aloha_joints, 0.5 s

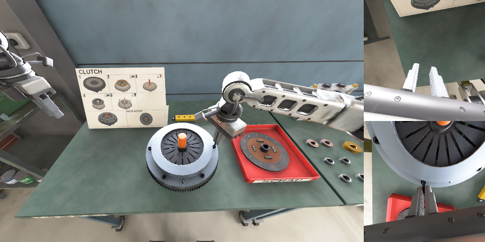R joints 77 40 -81 116 -98 95 -45, 382 -129 138, 0 0 -100, 87 49 0, 5. L joints 85 73 -71 95 -90 104 1, 420 418 233, 0 0 -100, -34 -94 1, 24. Torso joints 470. Base. Head 0 45. Camera 121 0 495, 71 0 -71, 0 -100 0
[1.477, 1.280, -1.232, 1.656, -1.571, 1.823, 0.021, 0.22, 1.348, 0.704, -1.408, 2.020, -1.719, 1.659, -0.792, 0.05, 0.470, 0.000, 0.000, 0.000, 0.001, 0.786]

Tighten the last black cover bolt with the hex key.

[1.476, 1.281, -1.232, 1.657, -1.570, 1.823, 0.021, 0.22, 1.334, 0.705, -1.392, 2.027, -1.720, 1.671, -0.468, 0.00, 0.470, 0.000, 0.000, 0.000, 0.001, 0.786]
